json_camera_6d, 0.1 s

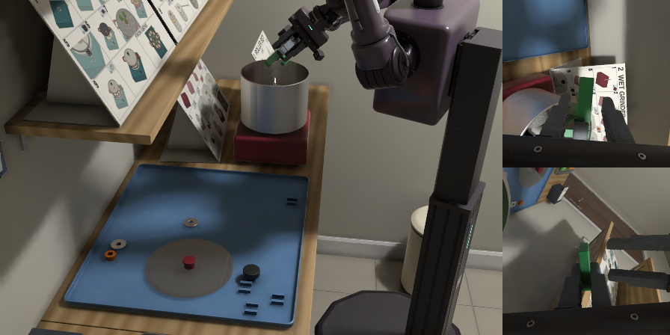R 78 -321 1734, -46 54 -71, 61 -39 -69, 9. L 84 -318 1676, -73 54 43, -64 -75 -15, 37. Base. Camera 1008, 1 -85 -52
{"right": {"position": [0.078, -0.321, 1.734], "rotation": [0.645, 0.750, 0.148, 0.611, -0.388, -0.690], "gripper": 0.009}, "left": {"position": [0.084, -0.318, 1.676], "rotation": [-0.237, 0.386, -0.892, -0.645, -0.749, -0.152], "gripper": 0.037}, "base": [0.000, 0.000, 0.000]}

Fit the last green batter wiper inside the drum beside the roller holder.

{"right": {"position": [0.081, -0.323, 1.736], "rotation": [0.644, 0.750, 0.149, 0.611, -0.387, -0.691], "gripper": 0.000}, "left": {"position": [0.088, -0.321, 1.673], "rotation": [-0.237, 0.386, -0.892, -0.645, -0.749, -0.153], "gripper": 0.037}, "base": [0.000, 0.000, 0.000]}
